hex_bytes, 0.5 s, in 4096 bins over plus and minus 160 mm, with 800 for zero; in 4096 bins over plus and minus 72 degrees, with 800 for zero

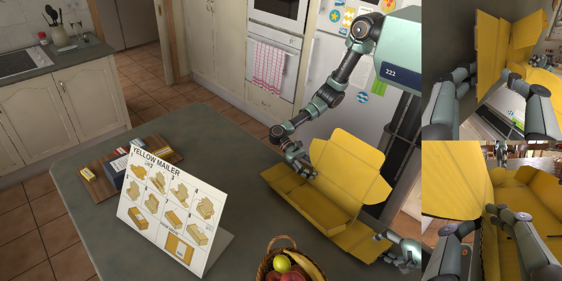R 379 891 864, 52 24 -82, -84 -2 -54, 0, tips 0 -15 144, 12 -3 144, -12 3 144. L 508 901 547, -46 61 64, -35 -79 50, 30, tips 0 24 145, 12 -24 147, -12 -24 147. Base. Camera 942, -3 63 78, 100 4 0

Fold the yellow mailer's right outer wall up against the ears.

77285780C82A7AC90BEFF8006FB84E8008938248008FF8588077FE803800800800C468008008008008008008008057F3800800800
